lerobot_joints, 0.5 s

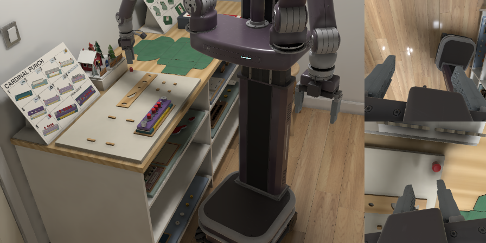R joints 95 67 16 63 0 34 -37, 16 -671 97, 0 1 -100, -85 -53 -1, 38. L joints 38 20 17 101 0 43 -38, 363 423 341, 0 0 -100, 0 -100 0, 94. Torso joints 860. Base. Camera 1393 782 1048, -63 -53 -56, -60 80 -7
{"right_j1.pos": 95.3, "right_j2.pos": 67.1, "right_j3.pos": 16.5, "right_j4.pos": 63.2, "right_j5.pos": 0.2, "right_j6.pos": 33.7, "right_j7.pos": -37.2, "right_grip.pos": 40, "left_j1.pos": 37.9, "left_j2.pos": 19.6, "left_j3.pos": 17.1, "left_j4.pos": 100.8, "left_j5.pos": 0.1, "left_j6.pos": 42.7, "left_j7.pos": -37.9, "left_grip.pos": 100, "t1.pos": 860.5, "forward.pos": 0.0, "left.pos": 0.0, "turn_left.pos": 0.0}

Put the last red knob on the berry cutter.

{"right_j1.pos": 96.6, "right_j2.pos": 78.2, "right_j3.pos": 11.6, "right_j4.pos": 51.6, "right_j5.pos": -0.1, "right_j6.pos": 38.7, "right_j7.pos": -33.3, "right_grip.pos": 40, "left_j1.pos": 37.9, "left_j2.pos": 19.6, "left_j3.pos": 17.2, "left_j4.pos": 100.8, "left_j5.pos": 0.0, "left_j6.pos": 42.6, "left_j7.pos": -37.9, "left_grip.pos": 100, "t1.pos": 860.5, "forward.pos": 0.0, "left.pos": 0.1, "turn_left.pos": 0.0}
